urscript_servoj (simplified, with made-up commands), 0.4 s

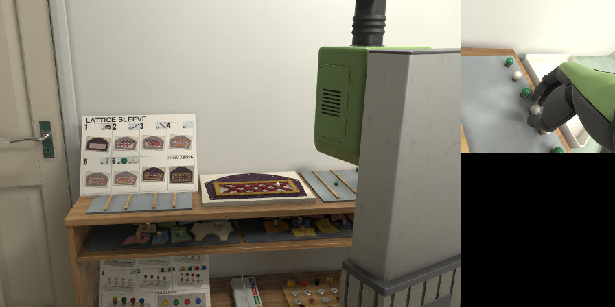R joints 14 38 84 -86 70, 486 -520 32, 0 -4 -100, 26 -97 4, 24, tips 15 27 125, 24 66 125, 7 66 125, -10 40 66. Torso joints 750. Base. Camera -594 665 548, 85 -45 -27, -47 -88 0
servoj([0.2395, 0.6641, 1.4708, -1.5036, 1.2146])
rq_move(191)
set_thumb([0.015, 0.027, 0.125])
set_index([0.024, 0.066, 0.125])
set_middle([0.007, 0.066, 0.125])
set_ring([-0.010, 0.040, 0.066])
set_torso([0.750])
set_base([0.000, 0.000, 0.0000])

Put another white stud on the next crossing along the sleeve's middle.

servoj([0.2367, 0.6635, 1.4725, -1.5005, 1.2145])
rq_move(216)
set_thumb([0.015, 0.033, 0.125])
set_index([0.024, 0.062, 0.125])
set_middle([0.007, 0.061, 0.125])
set_base([0.000, 0.000, 0.0001])
